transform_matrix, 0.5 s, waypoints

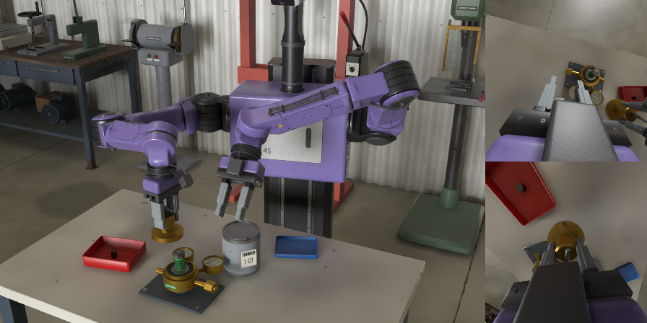R 457 -236 921, 0 0 -100, -94 33 0, 39. L 528 -51 999, 64 -10 -77, -16 -99 0, 38. Base. Camera 1606 274 1607, -89 -24 -39, -26 97 -2
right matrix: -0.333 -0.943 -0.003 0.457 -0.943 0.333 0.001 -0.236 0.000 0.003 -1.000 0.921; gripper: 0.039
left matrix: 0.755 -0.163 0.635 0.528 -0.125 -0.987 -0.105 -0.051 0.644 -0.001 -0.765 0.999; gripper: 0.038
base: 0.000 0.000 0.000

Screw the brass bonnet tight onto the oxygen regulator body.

right matrix: -0.333 -0.943 0.001 0.565 -0.943 0.333 -0.001 -0.165 0.000 -0.001 -1.000 1.000; gripper: 0.029
left matrix: 0.755 -0.163 0.635 0.528 -0.125 -0.987 -0.105 -0.051 0.643 0.000 -0.766 0.998
